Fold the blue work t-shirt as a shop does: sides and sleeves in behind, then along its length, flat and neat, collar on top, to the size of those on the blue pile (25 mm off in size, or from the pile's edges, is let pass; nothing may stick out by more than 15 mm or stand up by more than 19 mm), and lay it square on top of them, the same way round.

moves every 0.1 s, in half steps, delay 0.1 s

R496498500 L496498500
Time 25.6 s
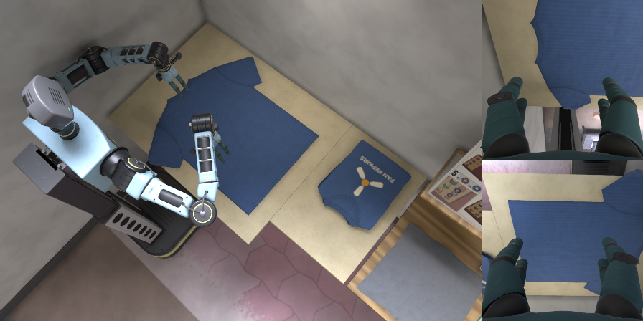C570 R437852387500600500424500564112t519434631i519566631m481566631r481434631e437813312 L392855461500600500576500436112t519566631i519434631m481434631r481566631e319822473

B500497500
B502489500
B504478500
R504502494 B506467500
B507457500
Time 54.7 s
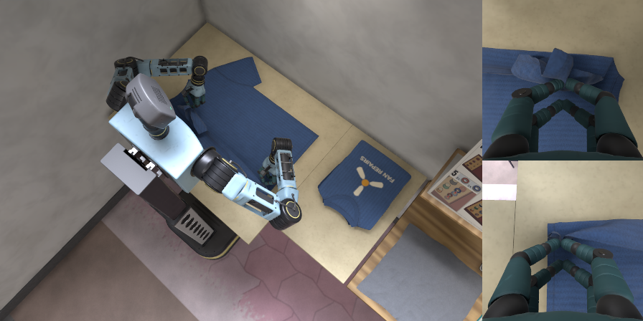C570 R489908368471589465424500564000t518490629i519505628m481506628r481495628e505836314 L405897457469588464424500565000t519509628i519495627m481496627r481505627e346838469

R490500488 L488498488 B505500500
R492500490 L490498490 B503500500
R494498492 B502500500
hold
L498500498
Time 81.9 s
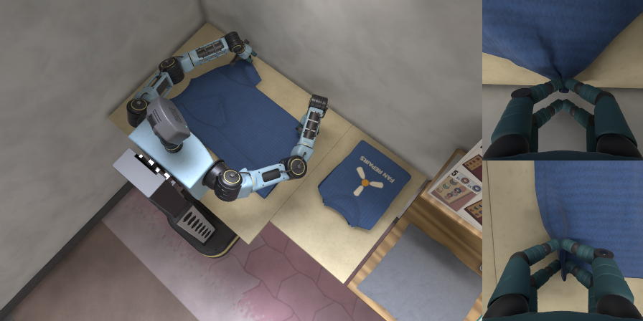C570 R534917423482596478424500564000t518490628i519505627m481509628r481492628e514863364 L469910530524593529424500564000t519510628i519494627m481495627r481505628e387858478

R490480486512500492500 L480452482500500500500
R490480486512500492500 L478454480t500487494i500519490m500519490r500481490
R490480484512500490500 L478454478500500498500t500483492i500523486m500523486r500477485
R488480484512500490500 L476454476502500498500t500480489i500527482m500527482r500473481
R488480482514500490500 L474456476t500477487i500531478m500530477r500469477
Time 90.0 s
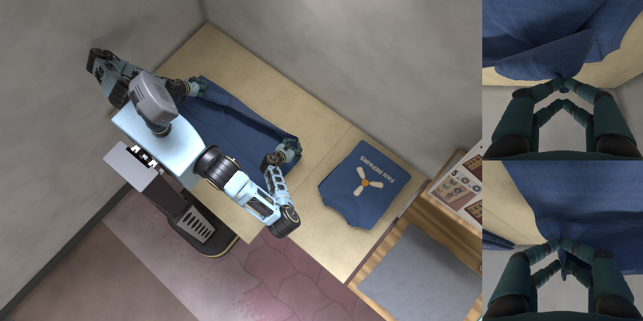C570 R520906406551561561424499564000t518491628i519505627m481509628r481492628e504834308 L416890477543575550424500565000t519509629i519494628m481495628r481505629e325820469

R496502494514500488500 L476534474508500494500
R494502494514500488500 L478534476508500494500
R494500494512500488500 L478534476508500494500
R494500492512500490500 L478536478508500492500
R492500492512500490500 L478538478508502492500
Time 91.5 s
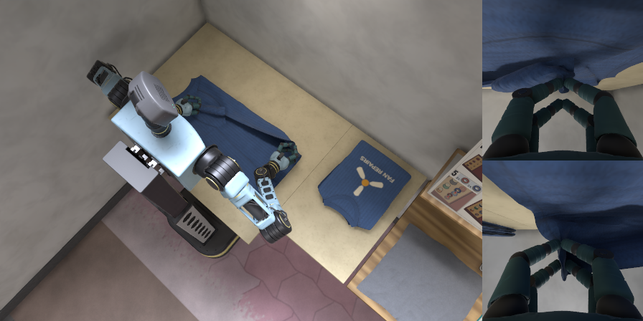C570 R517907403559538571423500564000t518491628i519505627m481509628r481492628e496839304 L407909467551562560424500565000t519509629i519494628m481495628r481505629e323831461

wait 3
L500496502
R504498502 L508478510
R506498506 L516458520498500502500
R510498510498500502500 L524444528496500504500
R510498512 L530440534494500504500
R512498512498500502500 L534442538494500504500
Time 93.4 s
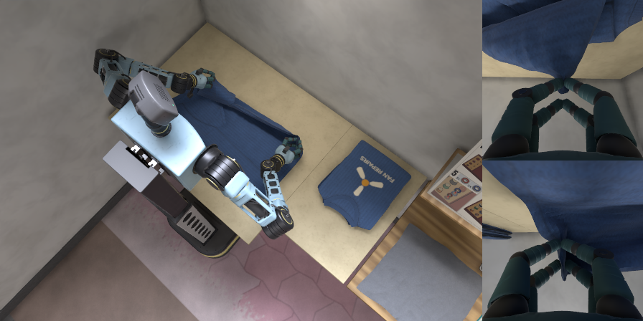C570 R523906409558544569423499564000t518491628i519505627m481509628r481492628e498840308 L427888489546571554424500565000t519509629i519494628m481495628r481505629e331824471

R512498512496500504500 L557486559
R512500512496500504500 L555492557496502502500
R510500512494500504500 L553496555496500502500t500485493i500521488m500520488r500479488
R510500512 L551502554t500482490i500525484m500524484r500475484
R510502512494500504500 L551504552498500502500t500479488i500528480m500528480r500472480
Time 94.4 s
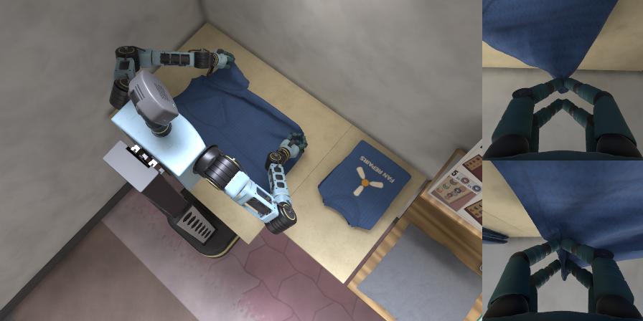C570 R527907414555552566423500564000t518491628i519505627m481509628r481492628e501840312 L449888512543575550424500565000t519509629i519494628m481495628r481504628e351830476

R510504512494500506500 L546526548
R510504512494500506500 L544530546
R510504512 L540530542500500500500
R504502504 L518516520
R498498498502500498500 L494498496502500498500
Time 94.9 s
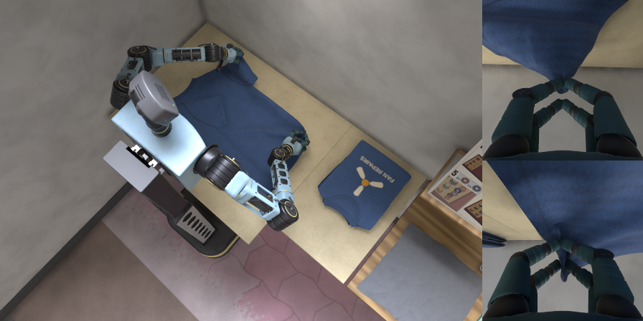C570 R530908417553556564423499564000t518491628i519505627m481509628r481492628e502840315 L458893521542576549424500565000t519509629i519494628m481495628r481504628e362832477

R492496490506500496500 L472482476t500475484i500534473m500533473r500467473
R488494488508500494500 L462476466504500496500t500480489i500528481m500527481r500473481
R486494486508500494500 L458474464504500496500t500485493i500521488m500520488r500480488
R488494488508500494500 L458478462506500496500t500484491i500523486m500522486r500478486
R490496488506500494500 L458480462506500496500t500481489i500527482m500526482r500474482
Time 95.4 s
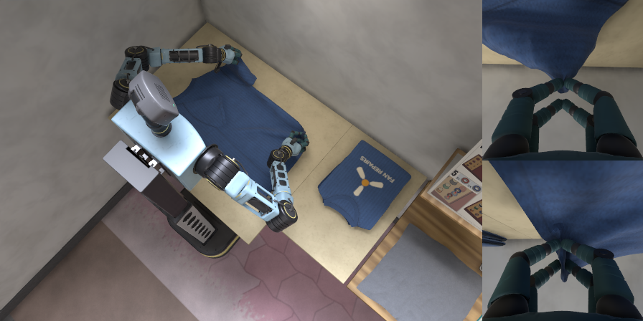C570 R529908416554553565423499564000t518491628i519505627m481509628r481492628e501841313 L454891519543575550424500565000t519509629i519494628m481495628r481505628e357831477

R490498488506502494500 L458482460506500496500t500478487i500530478m500530478r500470478
R488498486506502494500 L454484460506500494500t500475484i500533474m500533474r500467473
R488496486506500494500 L452488458506500494500t500473482i500536470m500536470r500464469
R488496486506500494500 L450490456506500494500
R490496488506500494500 L450490454508500494500
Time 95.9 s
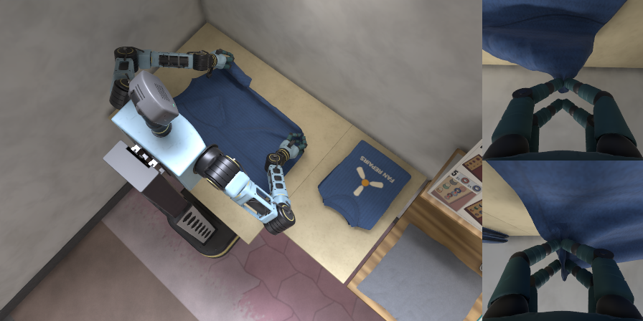C570 R527907413556548567424500565000t518491628i519505627m481509628r481492628e499841311 L446888511546571553424500565000t519509629i519494628m481495628r481505629e347830476

R490498488506500496500 L450492454508500494500
R490500488506500496500 L450492454510500492500
R490500488 L450494454508500492500
R488500488504500496500 L452498454508500492500
R488498488504500496500 L454504454508500494500
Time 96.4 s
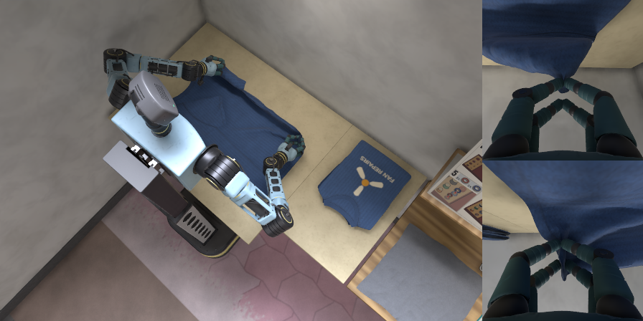C570 R525907411558544569423500564000t518491628i519505627m481509628r481492628e498841309 L436886503549566557424500565000t519509629i519494628m481495628r481505629e336827473

R490498488 L456510454508500494500t500475484i500534473m500533473r500466472
R490500488504500498500 L458520454508500494500t500480489i500528481m500527481r500473481
R490500488504500498500 L458526454508500494500t500485493i500521488m500520488r500480488
R490500488504500498500 L460532454506500494500t500488495i500516492m500516492r500484491
R490498488504500496500 L462536456506500494500
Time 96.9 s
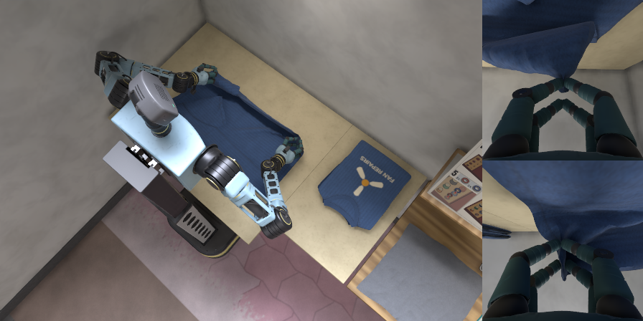C570 R523907409558541570423499564000t518491628i519505627m481509628r481492628e497841308 L428888494552561561424500565000t519509629i519494628m481495628r481505629e329826469

R490500488 L464538458506500494500m500516491
R490500488 L466540460506500494500i500517491m500517490
R490500488502500498500e502496498 L470544464506500496500t500487494
R490500488502500498500 L472546466506500496500
R490500488502500498500 L472552466506500496500e502520488
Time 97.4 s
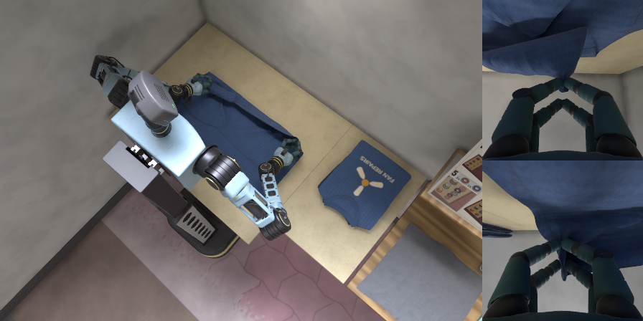C570 R521907407559539571423500564000t518491628i519505627m481509628r481492628e496841307 L421896486554556563424500565000t519509630i519494629m481495629r481505629e326828465

R490500488 L474552468
R492500490502500498500 L482538476
hold
hold
hold
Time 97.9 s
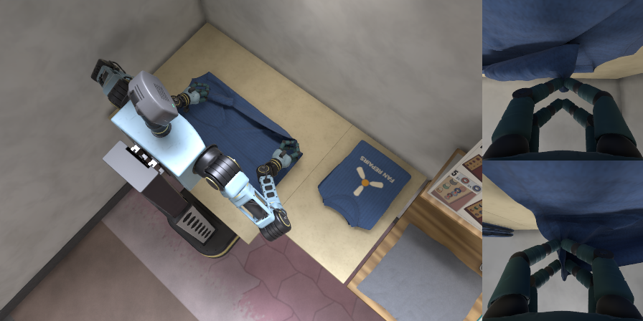C570 R520907405559538571423500564000t518491628i519505627m481509628r481492628e496841306 L417904481555553564424500565000t519509630i519494629m481495629r481505629e326831463

hold
hold
R498498496 L494502496
R496498494 L488506492
R494498492 L484508488
R492498492 L484508486498500502500
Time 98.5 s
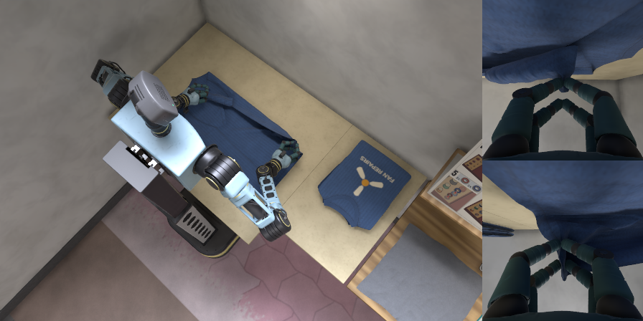C570 R520907405559537571423500564000t518491628i519505627m481509628r481492628e496840306 L416905481555553564424500565000t519509630i519494629m481495629r481505629e326832463

R492498490 L484510484
R492498492 L484510484498500502500
R494498492 L482510484498500502500
R494498492 L482508486498500502500
R494498492 L488506490
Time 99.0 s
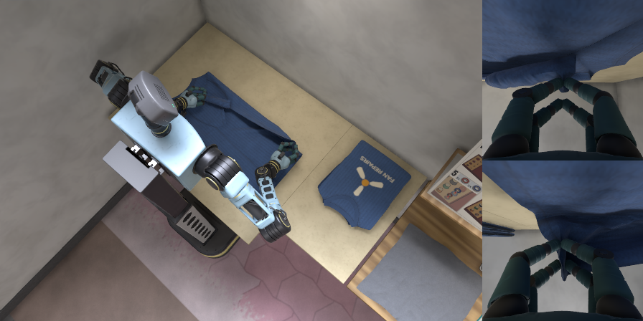C570 R518907404559537571423500564000t518491628i519505627m481509628r481492628e496840305 L413907478554555564424500565000t519509630i519494629m481495629r481505629e325831462

Rt501523486i500467474m500465473r500535473 L492502494
R496498494t501522487i500469476m500466475r500533475
Rt501521488i500470478m500467476r500532477 L498500498
R496500496t500515493i500477486m500474485r500525485
R496500496t500502500i500496499m500493498r500506498
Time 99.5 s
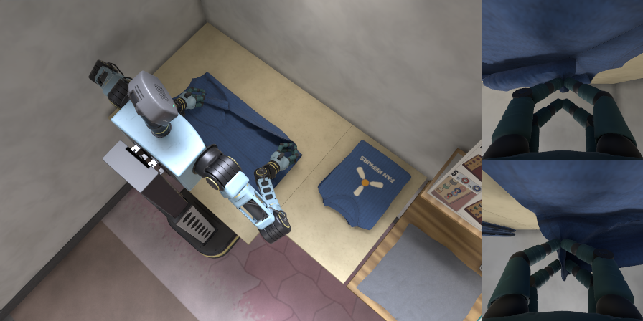C570 R518907403559537571423500564000t518491628i519505627m481509628r481492628e496839304 L412908477554556563424500565000t519509630i519494629m481495629r481505629e325831462

Rt500493503i500511504m500508503r500492503
R496498496t501488503i500516504m500513503r500487503
Rt501487503i500518504m500514503r500486503
R496498496t500492501i500511501m500511501
Rt500496500i500506500m500506500r500494500
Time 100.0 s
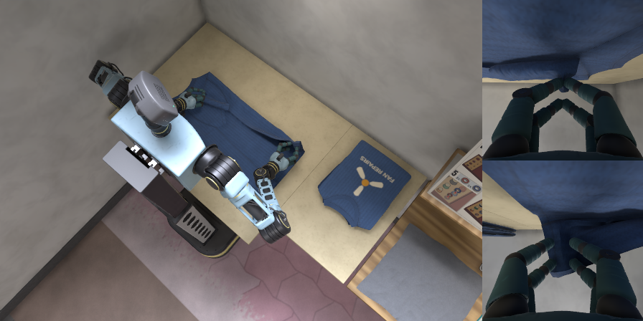C570 R517907402560537571423500564025t519479631i519520631m481520631r481480631e496839304 L412908477554556563424500565000t519509630i519494629m481495629r481505629e325831462

R498500496t500496500i500504500m500505500r500495500
R498500496t500497500m500503500
R496500494t500495500i500505500m500504500r500496500
R488498484498500502500t500497500r500497500
R480498474496500504500t500496500i500505500m500504500r500495500
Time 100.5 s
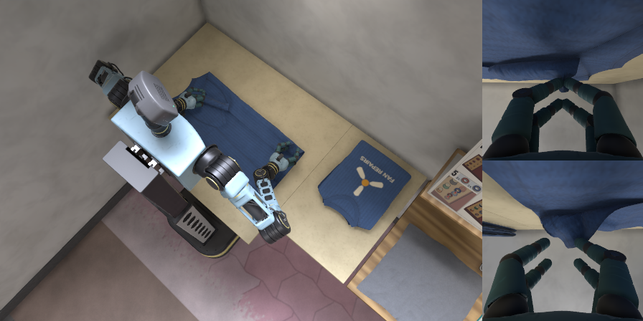C570 R517907402559537571423500564037t519473631i519526631m481526631r481474631e496839304 L412908477554556563424500565000t519509630i519494629m481495629r481505629e325831462

R472498468494500506500
R470498464492500508500t500496500i500504500m500504500r500496500
R472498466490500508500
R472498464486500510500t500497500i500503500m500503500r500497500
R474496466486500512500
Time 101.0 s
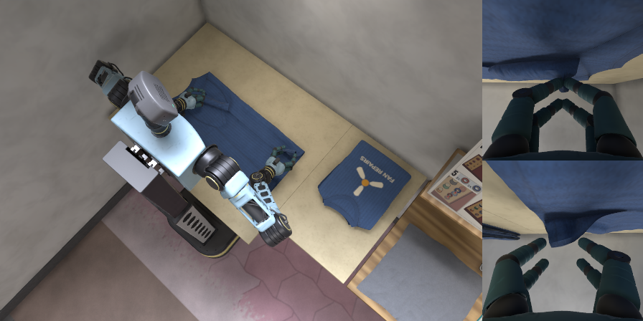C570 R512907396558544569423500564046t519469631i519531631m481531631r481469631e496835301 L412908477554556563424500565000t519509630i519494629m481495629r481505629e325831462

R474496466484500514500i500502500m500502500
R476496468484500514500t500499500
R476496468482500514500
R478492468480500516500
R478486470476500520500
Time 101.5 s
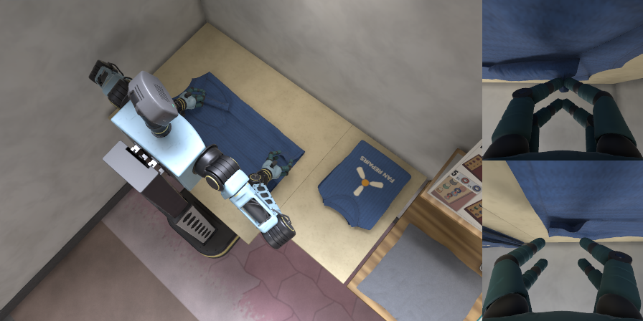C570 R507907389553556564423500564050t519467631i519533631m481533631r481468631e499829298 L412908477554556563424500565000t519509630i519494629m481495629r481505629e325831462

R480480472472500522500
R482474472470500524500
R482470472468500526500
R484468472468500528500
R488474480476500522500
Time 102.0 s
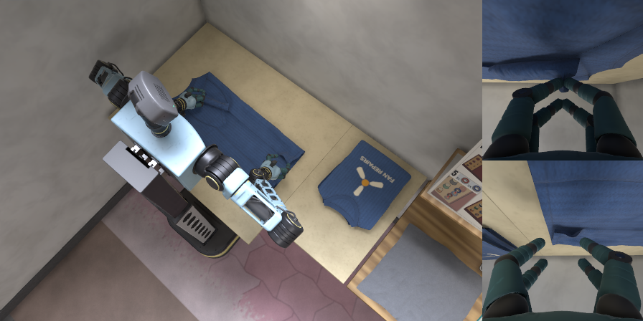C570 R503903383543575551424500565050t519467631i519533631m481533631r481468631e505819298 L412908477554556563424500565000t519509630i519494629m481495629r481505629e325831462

hold
hold
hold
R498498498498500500500
hold
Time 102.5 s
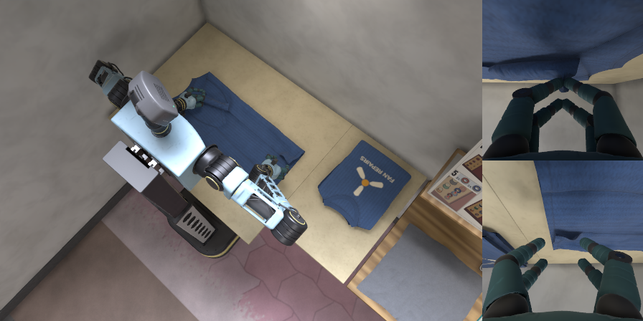C570 R502900381537582544424499565050t519467631i519533631m481533631r481468631e508812299 L412908477554556563424500565000t519509630i519494629m481495629r481505629e325831462

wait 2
L498500498t500489495i500515492m500515492r500485492
L496500496t500491496i500513494m500512494r500487494
L494500494498500502500t500494497i500509496m500508496r500492496
L494500492t500501500i500498500m500498500r500502500
L494500494t500506501i500491502m500491502r500509502
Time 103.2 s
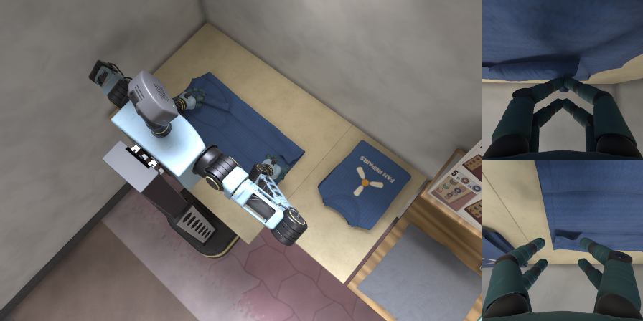C570 R502900381537582544424500565050t519467631i519533631m481533631r481468631e508813299 L412908477554556563424500565000t519509630i519494629m481494629r481506629e325831462

L494500494t500508502i500488503m500489502r500511502
L494500494t500508501i500489502m500490501r500510501
L494500492498500500500t500506501i500492501m500492501r500508501
L494500492498500502500t500504500i500495500m500494500r500506500
Lt500505500i500495500m500494500r500506500
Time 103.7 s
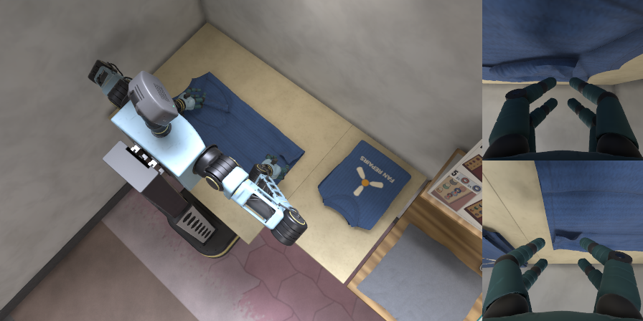C570 R502900381537582544424500565050t519467631i519533631m481533631r481468631e508813299 L411908475553557563424500565019t519518631i519482631m481483631r481517631e324831462

L496500494i500496500r500505500
L496500494498500500500t500505500i500495500m500495500r500505500
L494500494i500496500m500496500r500504500
L494500492498500502500t500505500i500494500m500494500r500506500
L492494490494498506500t500504500
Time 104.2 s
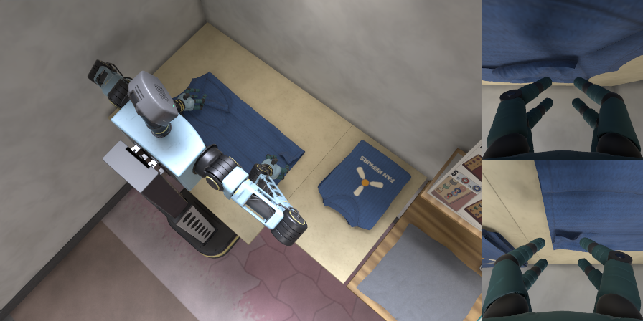C570 R502900381537582544424500565050t519467631i519533631m481533631r481468631e508813299 L410908474553558562424500565032t519524631i519476631m481476631r481524631e324830462

L490490484490496508500t500505500i500495500m500495500r500505500
L490486484486494510500t500504500i500496500m500496500r500504500
L492484482484494512500t500505500i500495500m500495500r500505500
L496484484482492514500t500504500i500495500m500495500r500505500
L500484486482492514500t500505500i500494500m500494500r500506500
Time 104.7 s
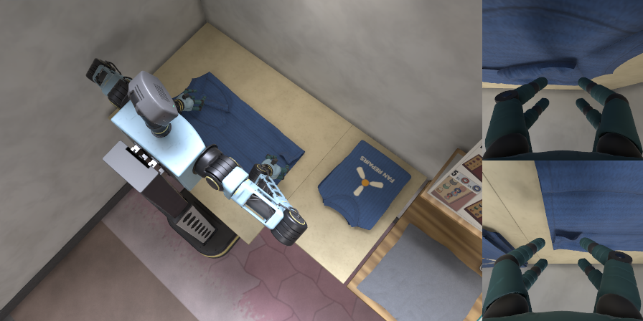C570 R502900381537582544424500565050t519467631i519533631m481533631r481468631e508813299 L408907472548565559422500563045t519531631i519470631m481470631r481530631e323828462

L502486488482492514500t500505500i500495500m500495500r500505500
L504486490482490514500t500505500i500495500m500495500r500505500
L506486492480490514500t500505500i500495500m500495500r500505500
L510486494480490514500t500505500i500494500m500494500r500506500
L514486496478490514500t500504500m500495500
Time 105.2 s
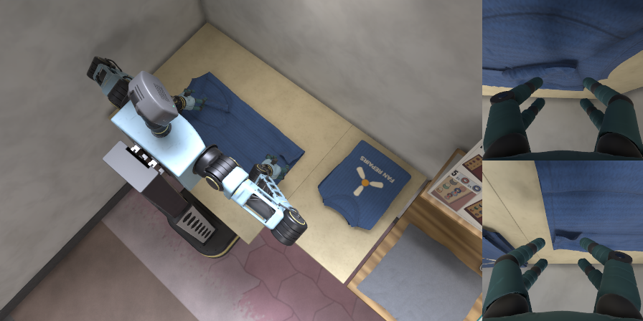C570 R502900381537582544424500565050t519467631i519533631m481533631r481468631e508813299 L408904470538576553418500558059t519538631i519463631m481463631r481537631e324827464

L518486498478490514500t500505500i500494500m500494500r500506500
L522486500476488514500t500504500
L526488502476488514500t500505500i500494500m500494500r500506500
L530488506476488514500t500504500
L532488508474488514500t500506500i500494500m500494500r500506500
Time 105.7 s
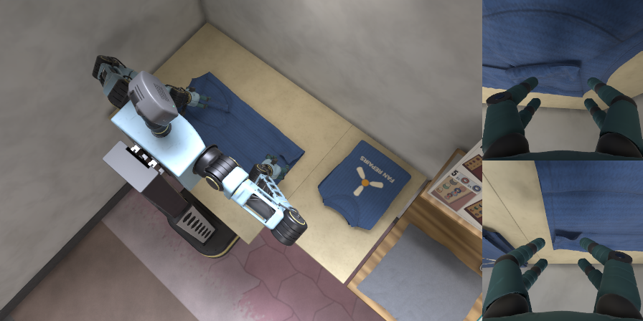C570 R502900381537582544424500565050t519467631i519533631m481533631r481468631e508813299 L412902469526586543414500551072t519544631i519456631m481456631r481544631e328829466

L536488510474486514500
L538488512474486512500
L528490508480490510500
L516494504
hold
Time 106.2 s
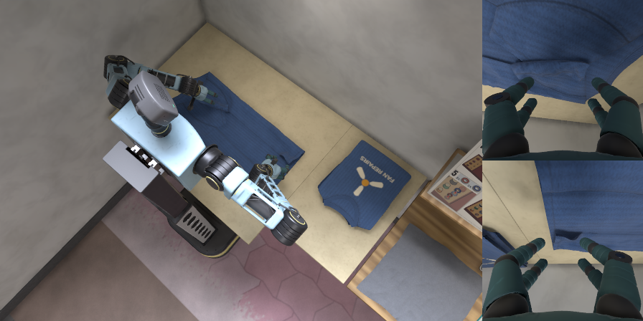C570 R502900381537582544424500565050t519467631i519533631m481533631r481468631e508813299 L418900471515594530410500544083t519550631i519450631m481450631r481550631e337833469

hold
hold
hold
R508502508492500506500t500501500i500498500m500498500r500502500 L512500516t500503500i500497500m500497500r500503500
R516502518486500512500i500499500m500499500r500501500 L522502532498498500500t500505500i500495500m500495500r500505500
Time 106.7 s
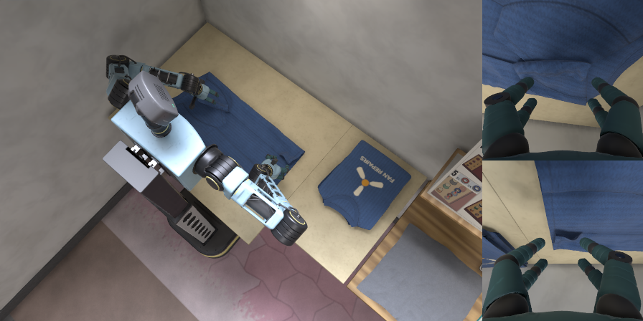C570 R502900381537582544424500565050t519467631i519533631m481533631r481468631e508813299 L419900471513595528410500543084t519550631i519450631m481450631r481550631e338833470

R522502526480500516500t500507499i500490498m500489498r500510498 L532506544496496502500m500495500
R524502528478500518500t500503500i500497500m500497500r500502500 L534508548t500504500i500495500m500495500r500505500
R522504528478500520500t500509498i500486497m500486497r500514497 L532510546496496502500
R522504526478500520500t500500501i500501501m500501501r500499501 L528512544t500503500i500496500m500496500r500504500
R520506524480500518500 L526514540496498500500
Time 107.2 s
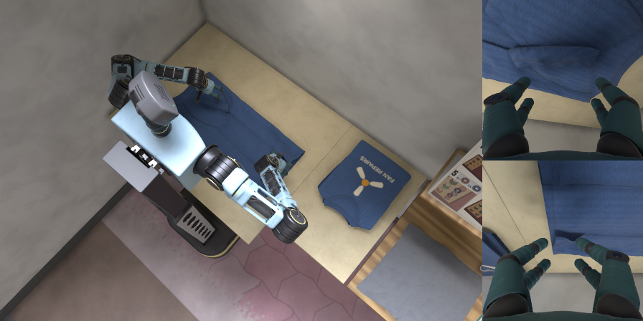C570 R506901385529590533424500565039t519472631i519526631m481526631r481473631e508816302 L425902479512596526409500541095t519556631i519445631m481445631r481555631e343835471

R520508522480500518500t500498501i500505501m500505501r500495501 L524516536t500502500i500497500m500497500r500503500
R520510522480500516500 L520518532498498500500
R518510522482500516500t500501500i500499500m500501500r500499500 L516520528t500501500
R516510520482500514500i500499500r500501500 L512520524
R514512518484500514500t500501500m500499500 L510522520
